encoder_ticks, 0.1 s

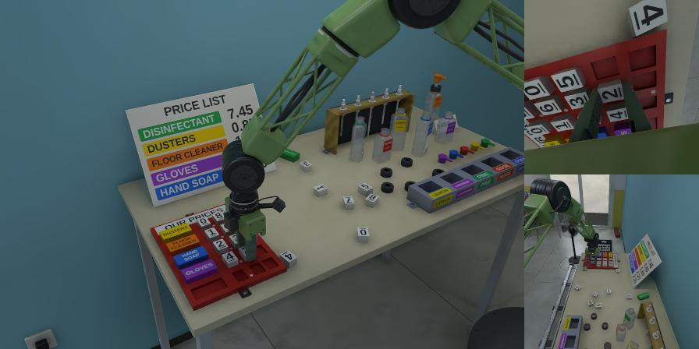R joints -14 55 88 0 37 -23, 939 217 838, 0 0 -100, -60 80 0, 32. Torso joints 675. Base. Camera 787 985 1540, 12 -84 -52, -99 -13 -2
1891,2670,3050,2050,2473,1783,32,675,0,0,2048

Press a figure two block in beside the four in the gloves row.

1891,2668,3049,2050,2476,1784,1,675,0,0,2048
